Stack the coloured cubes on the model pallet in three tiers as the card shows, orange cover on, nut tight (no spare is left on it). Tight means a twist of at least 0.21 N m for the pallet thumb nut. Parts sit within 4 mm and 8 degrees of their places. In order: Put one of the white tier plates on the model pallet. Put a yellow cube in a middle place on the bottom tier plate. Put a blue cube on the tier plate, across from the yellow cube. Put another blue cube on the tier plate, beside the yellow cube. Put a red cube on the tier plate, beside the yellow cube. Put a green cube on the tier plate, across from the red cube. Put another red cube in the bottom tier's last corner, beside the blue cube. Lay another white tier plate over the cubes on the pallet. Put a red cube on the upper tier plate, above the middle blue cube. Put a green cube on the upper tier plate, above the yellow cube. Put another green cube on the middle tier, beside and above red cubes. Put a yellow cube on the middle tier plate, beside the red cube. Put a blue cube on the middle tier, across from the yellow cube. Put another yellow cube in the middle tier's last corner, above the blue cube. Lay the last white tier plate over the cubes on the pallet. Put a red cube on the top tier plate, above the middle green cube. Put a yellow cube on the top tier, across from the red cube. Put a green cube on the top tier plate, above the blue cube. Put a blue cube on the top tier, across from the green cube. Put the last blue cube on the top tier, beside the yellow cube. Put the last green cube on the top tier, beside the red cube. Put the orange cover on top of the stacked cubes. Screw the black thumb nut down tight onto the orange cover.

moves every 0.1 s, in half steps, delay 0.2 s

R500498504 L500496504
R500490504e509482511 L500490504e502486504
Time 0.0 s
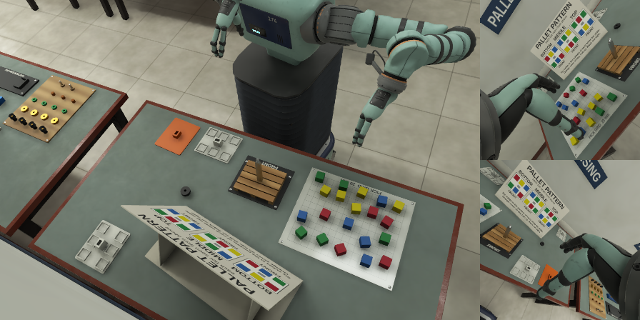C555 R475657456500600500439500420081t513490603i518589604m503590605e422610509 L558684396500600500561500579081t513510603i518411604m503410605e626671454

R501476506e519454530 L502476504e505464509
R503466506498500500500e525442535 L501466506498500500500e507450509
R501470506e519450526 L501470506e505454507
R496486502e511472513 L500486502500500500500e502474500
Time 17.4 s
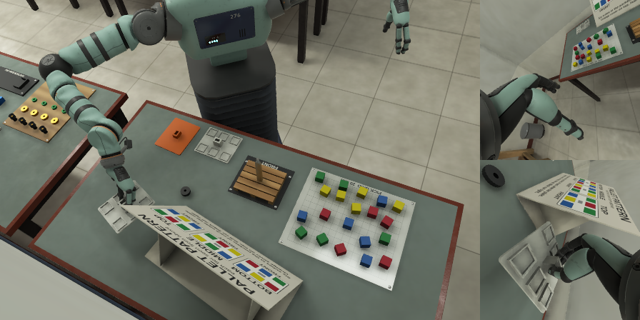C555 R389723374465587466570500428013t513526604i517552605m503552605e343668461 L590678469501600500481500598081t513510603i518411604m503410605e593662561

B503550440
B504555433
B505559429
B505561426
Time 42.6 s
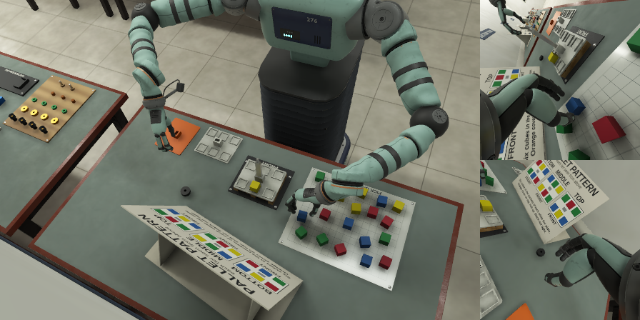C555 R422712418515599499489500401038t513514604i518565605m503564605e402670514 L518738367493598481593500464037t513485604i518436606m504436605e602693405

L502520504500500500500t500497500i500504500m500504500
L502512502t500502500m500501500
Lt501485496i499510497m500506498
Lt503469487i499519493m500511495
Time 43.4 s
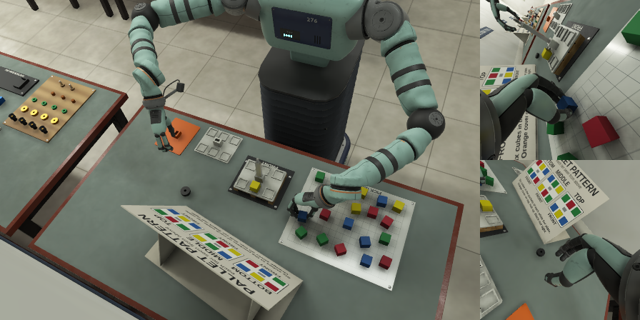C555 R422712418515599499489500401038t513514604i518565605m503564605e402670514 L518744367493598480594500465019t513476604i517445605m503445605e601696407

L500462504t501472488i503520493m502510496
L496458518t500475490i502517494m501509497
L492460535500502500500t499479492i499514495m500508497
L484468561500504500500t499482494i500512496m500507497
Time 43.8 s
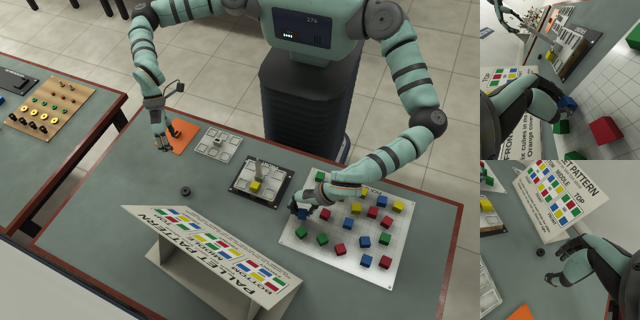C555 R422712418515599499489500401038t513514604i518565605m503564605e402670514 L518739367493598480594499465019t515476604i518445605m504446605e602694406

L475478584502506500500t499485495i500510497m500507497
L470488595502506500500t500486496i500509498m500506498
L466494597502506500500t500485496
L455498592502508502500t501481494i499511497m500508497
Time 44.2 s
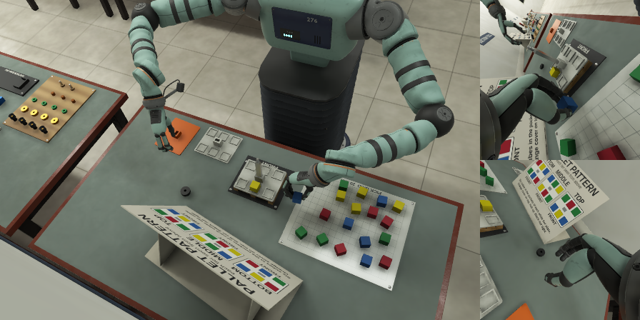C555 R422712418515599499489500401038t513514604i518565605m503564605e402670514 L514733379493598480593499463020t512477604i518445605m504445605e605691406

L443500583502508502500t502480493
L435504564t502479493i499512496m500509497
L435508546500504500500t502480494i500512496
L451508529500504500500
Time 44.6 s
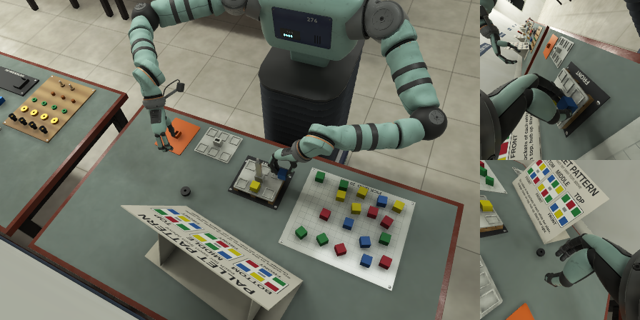C555 R422712418514599499489500401038t513514604i518565605m503564605e402670514 L504733399491598481591500458020t512477604i518445605m504445605e600694405

L470508517
L487504509
L500500504
Lt503481494i499510497
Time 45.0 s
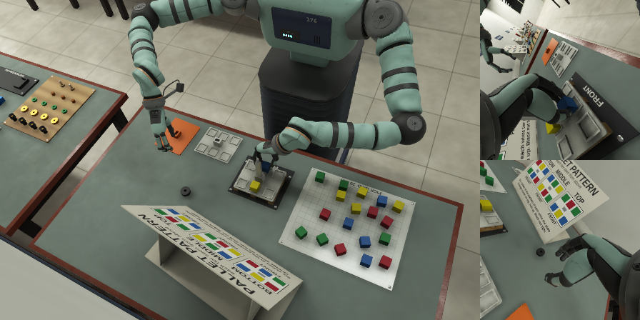C555 R422713418515599499489500401038t513514604i518565605m503564605e402670514 L492735406491598481590499456020t512477604i518445605m504445605e589696405

Lt503482494
L502498502500502502500t502482495m500508497
L504500502499502506500
L506502503499504510500
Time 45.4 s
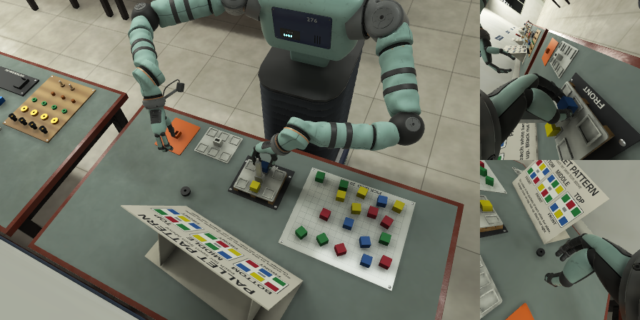C555 R422712418515599499489500401038t513514604i518565605m503564605e402670514 L492735407491598481590500456020t513478604i518445605m504445605e588697405

L504504502
L502506500
L502506500500500502500
L502504502t502483495i500509498
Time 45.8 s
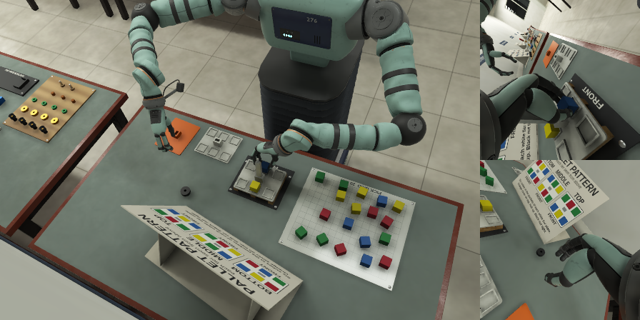C555 R422712418515599499489500401038t513514604i518565605m503564605e402670514 L492737407486597481589504454020t513478604i518445605m504446605e590699406

L502502502
hold
Lt501484495
Lt501485496m500507498
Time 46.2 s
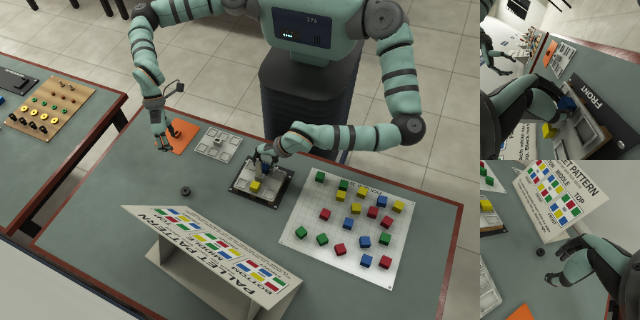C555 R422712418515599499489500401038t513514604i518565605m503564605e402670514 L492738407485597481589505454020t513478604i518445605m504445605e591700407

Lt501489497i500506498m500505498
Lt501496499i500502499m500502499
Lt500501500i500499500m500500499
Lt500501500i500499500m500499500
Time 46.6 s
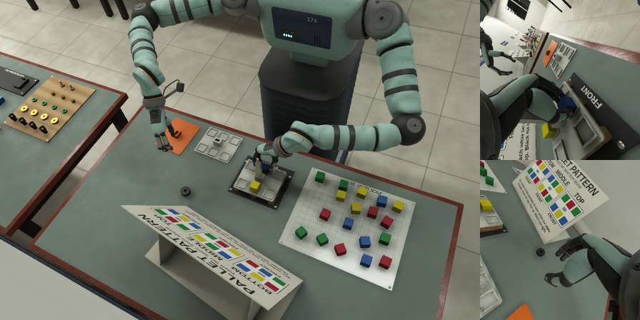C555 R422713418515599499489500401038t513514604i518565605m503564605e402670514 L492738407485597481589504454020t512478604i518445605m504445606e591700407

Lt500502500i500498500m500498500
L502494500t500502500i500498500m500498500
L502486500t501505500i500494500m500494500
L502472502t500506500i500493500m500492500
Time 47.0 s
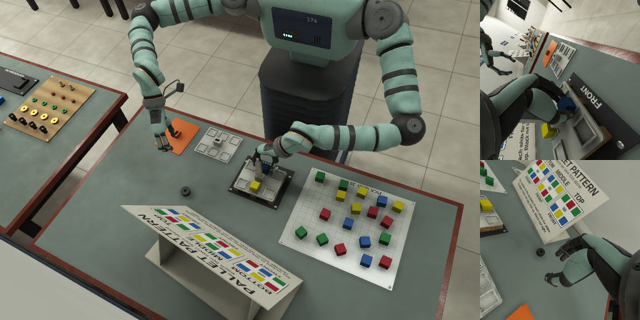C555 R422713418515599499489500401038t513514604i518565605m503564605e402670514 L492738407485597481589504454025t512480604i518443605m504443606e591700407

L504458500500498500500m500494500
L515442493502494498500t500503500
L527436489504492498500
L541450476504490498500
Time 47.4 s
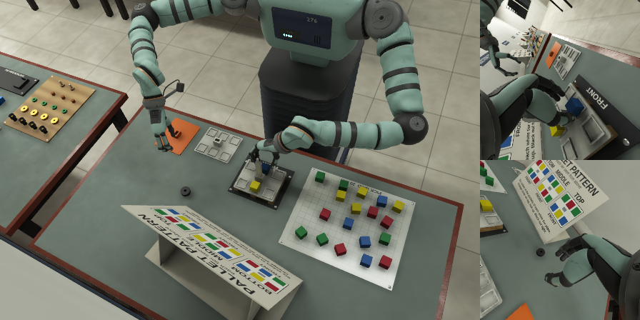C555 R422713418515599499489500401038t513514604i518565605m503564605e402670514 L493731407486597481589504455037t512485604i518436605m504436606e591697405

L552468461506490497500
L564486446506490497500
L573498435506488497500
L577504429506486497500
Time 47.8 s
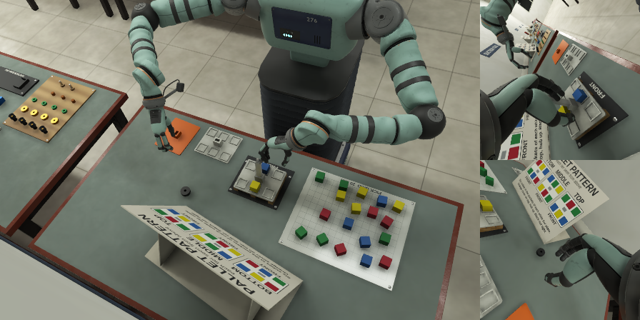C555 R422712418515599499489500401038t513514604i518565605m503564605e402670514 L502722400489598484592504462038t513486604i518435605m504436606e598689403

L576506429506486497500
L574508429506486497500
L574512429506486497500
L573512431506486497500
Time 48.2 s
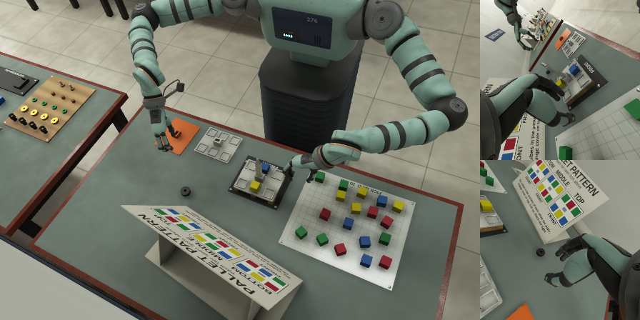C555 R422712418515599499489500401038t513514604i518565605m503564605e402670514 L521724382493599489596504474038t513486604i518435605m504436606e613685406

L574512429504486496500
L574514429505486494500
L574516429507486495500
L572518429506486497500
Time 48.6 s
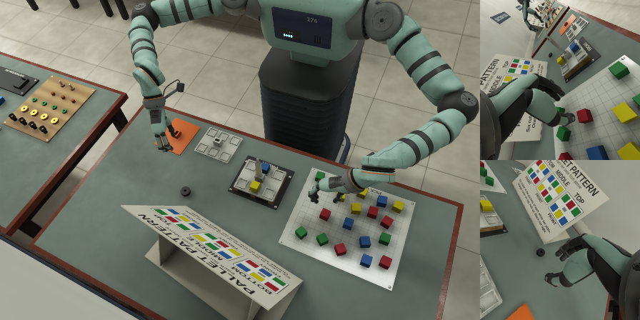C555 R422712418515599499489500401038t513514604i518565605m503564605e402670514 L536727368496600493598503483038t513486604i518435605m504436606e618684408

L569520433504486496500
L562524440504488496500
L553526449504488496500
L536524465
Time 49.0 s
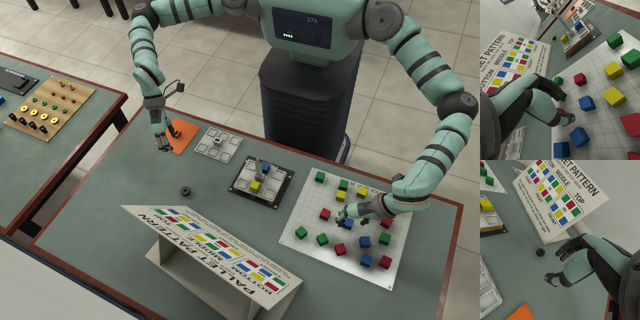C555 R422712418514599499489500401038t513514604i518565605m503564605e402670514 L552732352498600498600502493038t513486604i518435605m504436606e618684408

L520522482500496498500
L509512495
hold
L500498502498500498500
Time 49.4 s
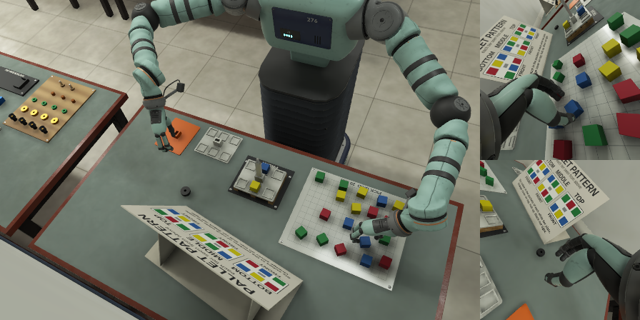C555 R422712418514599499489500401038t513514604i518565605m503564605e402670514 L559738345499600501600501498038t513486604i518435605m504436606e613686407

hold
L500498502t500496500i499503500m500503500
L500508504t500491500i499509500m500509500
L498520504498498498500t500495500i500503500m500502500
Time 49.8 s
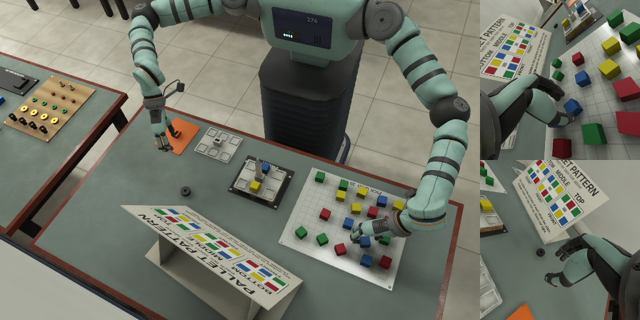C555 R422712418514599499489500401038t513514604i518565605m503564605e402670514 L559738345500600500600500498037t513486604i518436605m504436606e613687407

L500522502t502481495i500512497m500506498
L500518502t500497500i500504500m500504500
L500510502t500503500i500499500m500505500
Lt501491498i500507498m500503499
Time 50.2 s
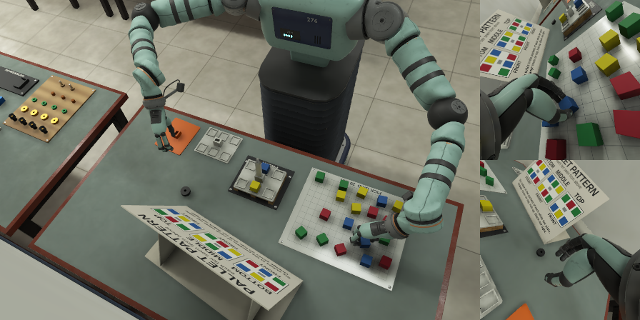C555 R422712418514599499489500401038t513514604i518565605m503564605e402670514 L559743345501600499600499499021t513476604i518443605m504441605e613688407

Lt503472489i499517494m500507497
Lt505460478i499525489m500511495
L500492504t505462479i499525489m500512495
L500488504i499527488m501514494
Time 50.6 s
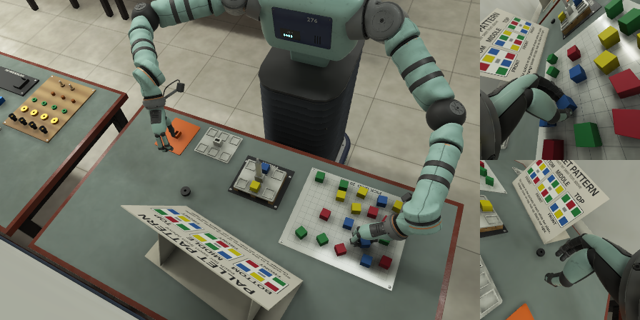C555 R422712418514599499489500401038t513514604i518565605m503564605e402670514 L559744345501600499600499499019t513476604i518444605m503443605e612689407

L502474502t504465482i500526489m501513495
L498458504500498500500t504468484i499524490m501512495
L485446509500492502500t503471486i499521492m500511496
L470442515500484502500t503474489i499518494m500509497
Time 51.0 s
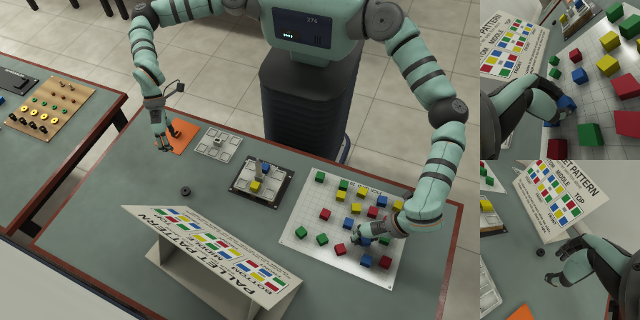C555 R422712418514599499489500401038t513514604i518565605m503564605e402670514 L559740345501600499600499500019t513475604i517444605m504444605e613688407

L449446523500480500500t503477491i497516495m499508497
L432454531502476500500t503479492i499515495
L426466535502474502500t503481493i500514495m500507497
L424474535500476502500t503482494i499513496m500506498
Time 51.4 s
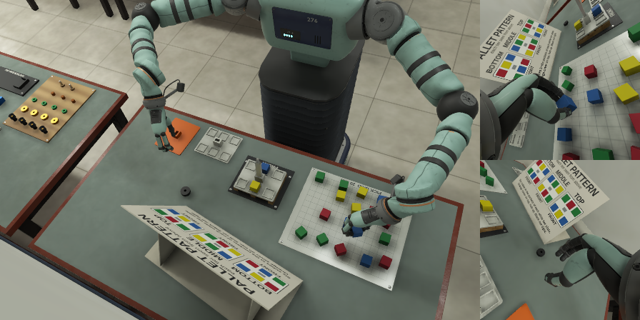C555 R422712418514599499489500401038t513514604i518565605m503564605e402670514 L550729348501600499599499513019t513475604i518444605m503443605e616683407

L426480533500476502500t502482494
L429486531500478502500t502479493i499514496m500506498
L429488531500478502500t502478492m501507498e465492484
L431490531500478500500t503476491i500516495
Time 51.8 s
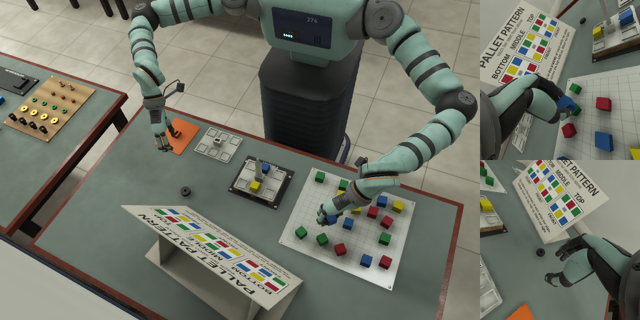C555 R422712418514599499489500401038t513514604i518565605m503564605e402670514 L533724355501600500595500531020t513476604i517444605m503443605e614680406

L432490531500480500500m500508497
L435492530500478502500t503477491m500508497
L432494531500478502500t502478492i499515495
L430494533500478500500
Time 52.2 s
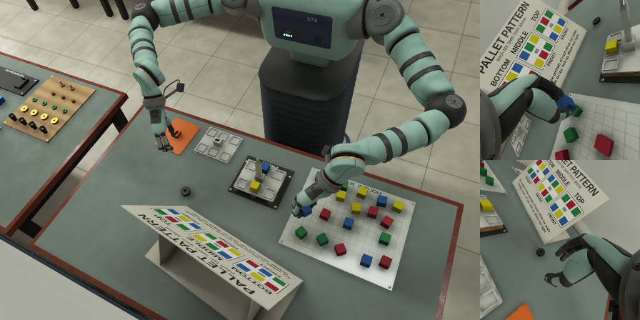C555 R422713418514599499489500401038t513514604i518565605m503564605e402670514 L517723362501600500589499547019t513475604i518444605m503443605e606679402

L428494535500478500500
L426494537500476502500t503479492m500507497
L424494541500474502500
L423498544498474500500i499514495
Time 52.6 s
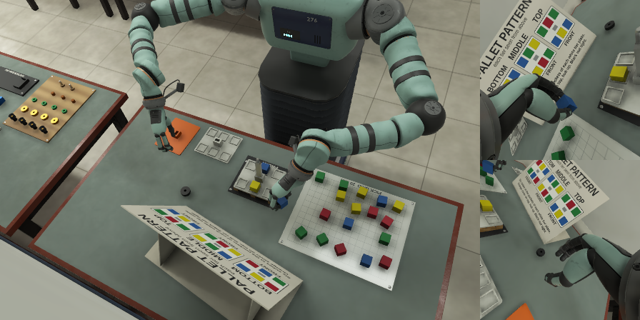C555 R422713418514599499489500401038t513514604i518565605m503564605e402670514 L501722369501600500579499561020t513476604i518444605m504443605e594679400

L423502550498474500500i499515495
L426504557500472502500
L441512562500474502500t502477491
L457522564500476502500
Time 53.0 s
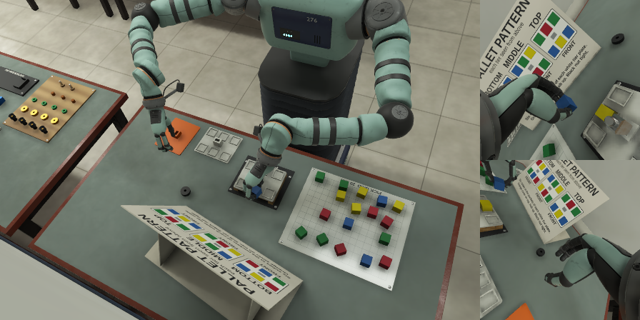C555 R422713418514599499489500401038t513514604i518565605m503564605e402670514 L483723379501600500565500576019t513476604i517444605m503444605e576681400

L472532557500478502500
L483542551500480500500
L493540533500486500500
L499532514500492500500
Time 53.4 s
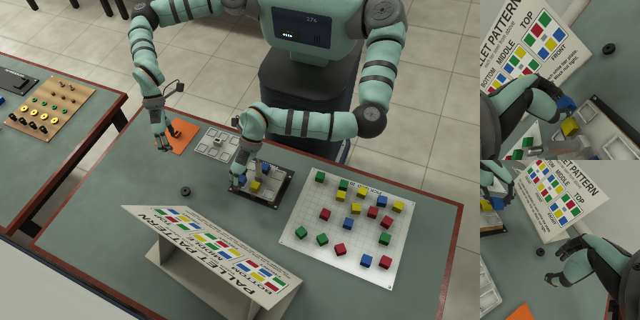C555 R422713418515599499489500401038t513514604i518565605m503564605e402670514 L474730392500600500550500587019t513476604i517444605m503443605e562685403

L501516506500496500500
L504502502
hold
hold
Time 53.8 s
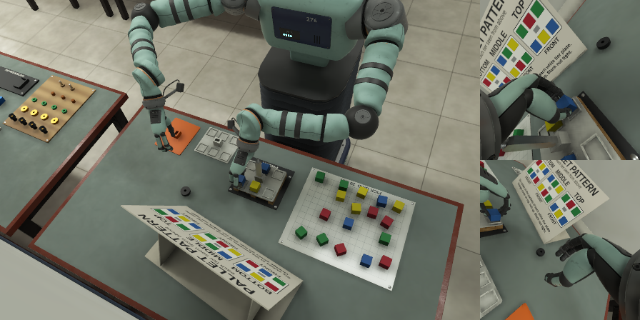C555 R422713418515599499489500401038t513514604i518565605m503564605e402670514 L473736395500600500544500590019t513476604i517444605m503443605e558689406

L506500501502500504500
L508502499501502508500
L508504499
L504506500
L502506502
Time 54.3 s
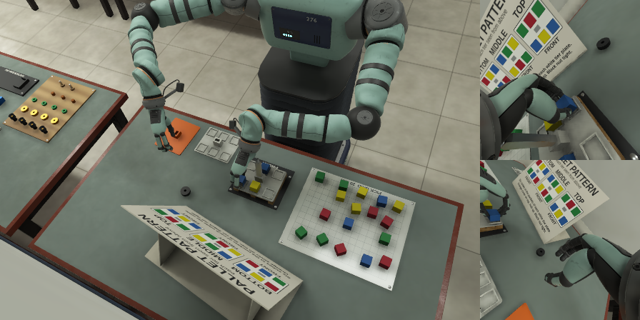C555 R422713418515599499489500401038t513514604i518565605m503564605e402670514 L473736395497600500545501589019t513476604i517444605m503443605e560690406

L502504502
hold
hold
hold
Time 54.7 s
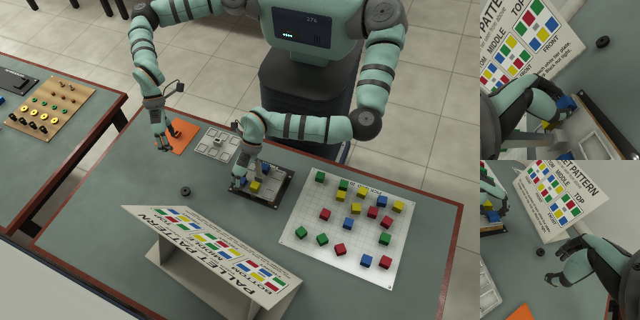C555 R422713418515599499489500401038t513514604i518565605m503564605e402670514 L474738395497600500545501589019t513476604i517444605m503443605e560691406

L504498500t501488497i500508498m500504499
L502500502t499500500i500501500m500501500
L502498502t500501500i500499500m500499500
Lt500501500i500498500m500498500
L504494500t500501500i500498500m500497500
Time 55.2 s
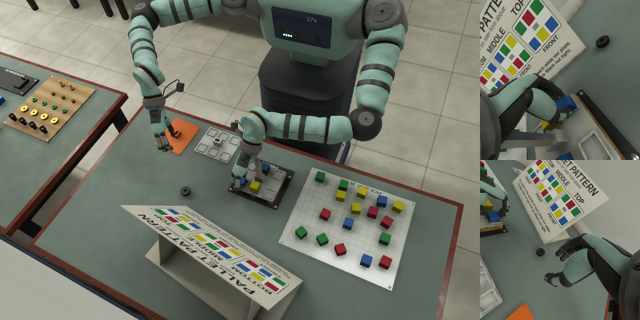C555 R422712418515599499489500401038t513514604i518565605m503564605e402670514 L473738395497600500545501589022t512477604i517443605m503443605e560691406

L504488500t500502500i500497500m500497500
L504472502t500508500i500493500m500493500
L508458505i500495500m500496500e501476490
L523446508m500497500
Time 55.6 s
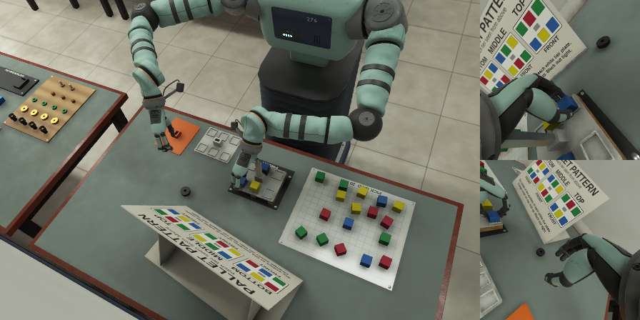C555 R422713418515599499489500401038t513514604i518565605m503564605e402670514 L474737395497600500545501589027t512479604i517440605m503440605e561691406

L543442512500502500500
L561450514
L573466511500502498500
L585482493500504496500
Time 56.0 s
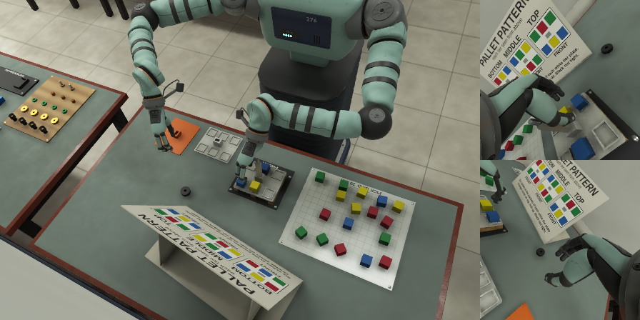C555 R422713418515599499489500401038t513514604i518565605m503564605e402670514 L480726397496600500546502589037t512486604i518436605m503436605e565685403

L591494471
L593506455502502498500
L592512445500504498500
L588516441500504496500
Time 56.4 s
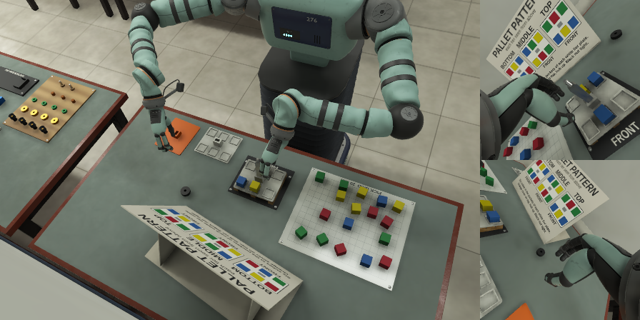C555 R422713418515599499489500401038t513514604i518565605m503564605e402670514 L499723394497600500548501588038t512486604i518436605m503436605e582683400

L585520438500502496500
L583522438498502498500
L580526440498504498500
L572530445
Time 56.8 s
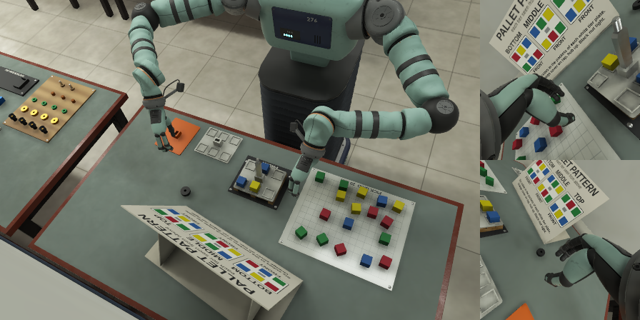C555 R422712418515599499489500401038t513514604i518565605m503564605e402670514 L518728380499600500550500586038t512486604i517436605m503436605e603682402

L561534452500502500500e539494516
L541532468500502500500
L522526484
L509514495
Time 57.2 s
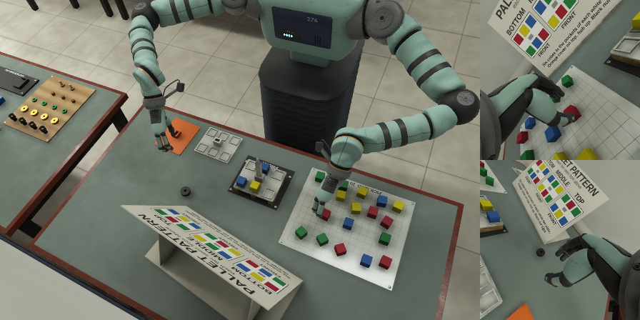C555 R422712418514599499489500401038t513514604i518565605m503564605e402670514 L533735368500600500552500585038t512486604i517436605m503436605e616680407

hold
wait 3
L500496504
hold
hold
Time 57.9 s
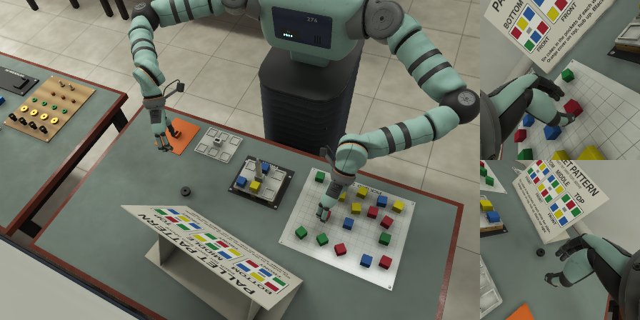C555 R422712418514599499489500401038t513514604i518565605m503564605e402670514 L534738367500600500553500585038t512486604i517436605m503436605e618681408

hold
L500510500t500494500i500506500m500505500
L500522500t500489500i500511500m500511500
L502522500t501489498i500507499m500503499
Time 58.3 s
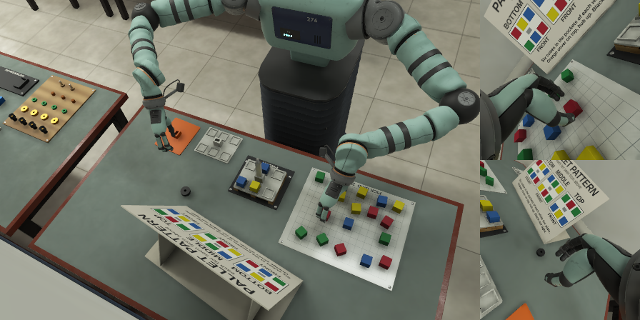C555 R422712418514599499489500401038t513514604i518565605m503564605e402670514 L534738367500600500553500585038t512486604i517436605m503436605e618681408

L504518500t501500500i500501500m500501500
L502512502t500501500i500501500m500501500
Lt501484496i500514497m501508499
Lt503468486i499524491m501513495
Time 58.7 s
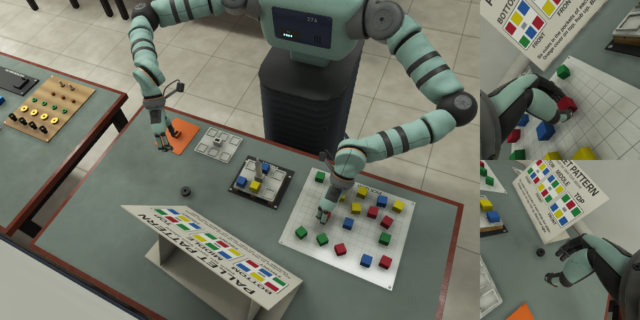C555 R422712418514599499489500401038t513514604i518565605m503564605e402670514 L534744367500600500552500585025t513479604i518442605m503441605e617684408

Lt505460479i499527487m501515494
L502494502t505463481i499525488m500513494
L502490502t505465483i500525489m500513495
L500476502t504468486i499522491m500512496
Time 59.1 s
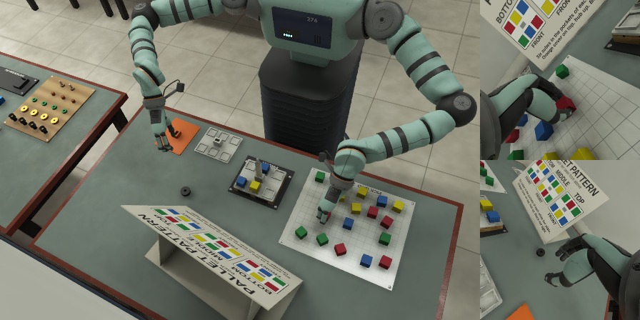C555 R422712418515599499489500401038t513514604i518565605m503564605e402670514 L534744367500600500553500585019t513476604i517446605m504445605e617685408

L498464502t504472488i498519492m500510496
L491462505500498500500t503477491i500516494m500508497
L478462514t502481494i503513496m500505498
L453468523500496500500t500484495i502511497m500504499
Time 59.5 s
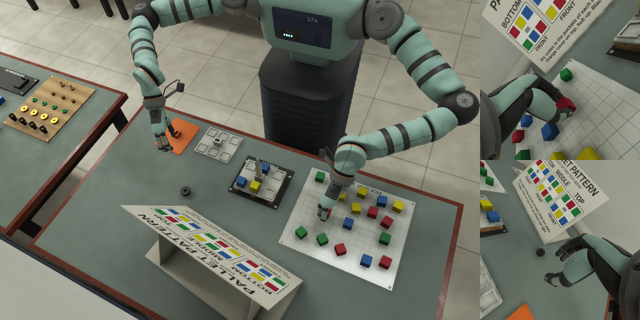C555 R422712418514599499489500401038t513514604i518565605m503564605e402670514 L534739367500600500552500585019t514477604i514445605m503446605e617683408

L432476531t500486496i500509497m500503499
L420482538500496500500t500487497i500508498
L416488540500494500500
L413494541500494500500t501483495i499511497m500505498
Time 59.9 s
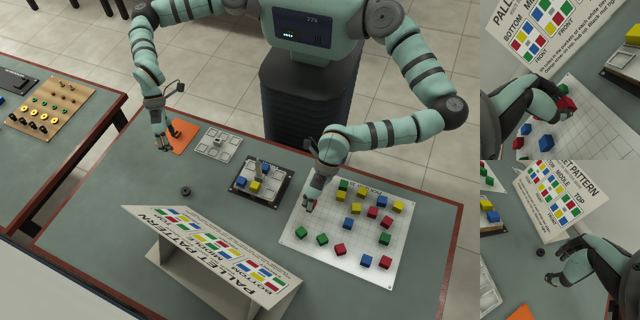C555 R422712418514599499489500401038t513514604i518565605m503564605e402670514 L522733372500600500550500587020t513478604i518445605m503444605e610683405

L415498542500494500500t501482494i499512496
L424502537500494500500
L436506532e432510501
L457508524500498502500e451508503
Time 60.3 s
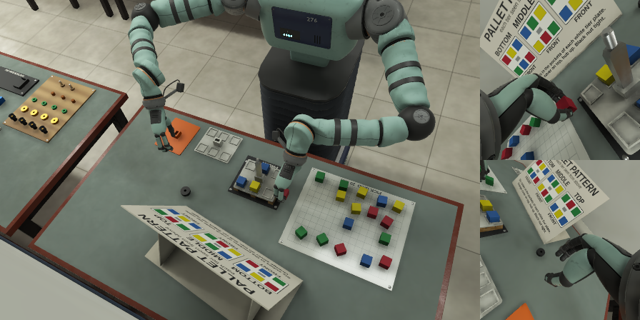C555 R422713418514599499489500401038t513514604i518565605m503564605e402670514 L503733381501600500546499589020t513477604i517445605m503444605e591687401

L477510514e472510503
L491506505t501482494m501506498
L500500502
hold
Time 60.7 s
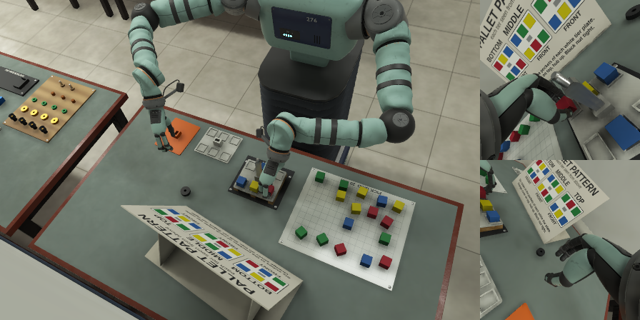C555 R422713418515599499489500401038t513514604i518565605m503564605e402670514 L494735385500600500544499590020t513477604i517445605m503444605e580689402

Lm500506498
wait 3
L504498500
hold
hold
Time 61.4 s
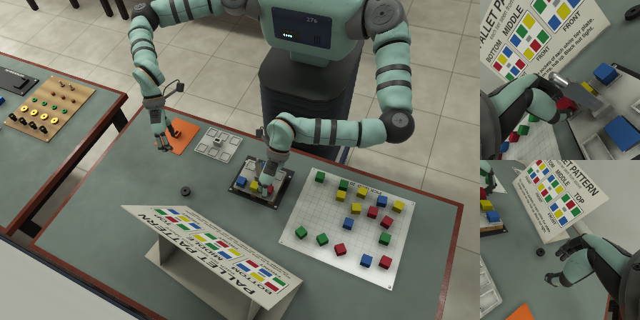C555 R422713418515599499489500401038t513514604i518565605m503564605e402670514 L493735385500600500544500590020t513477604i517445605m504444605e579690402

hold
L502500502498496500500
L502504500496492500500
L502506500
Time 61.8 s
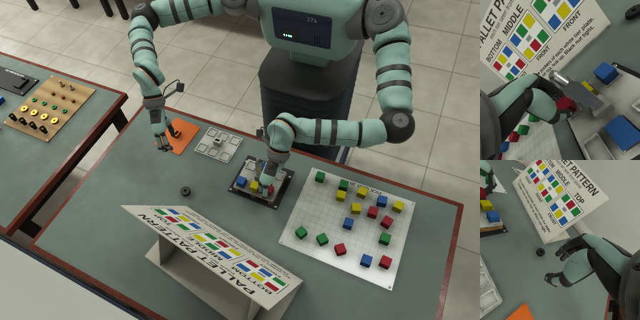C555 R422713418515599499489500401038t513514604i518565605m503564605e402670514 L494736385500600500544500590020t513477604i517445605m504444605e580690402

L502506502
L502506502
L502504500
hold
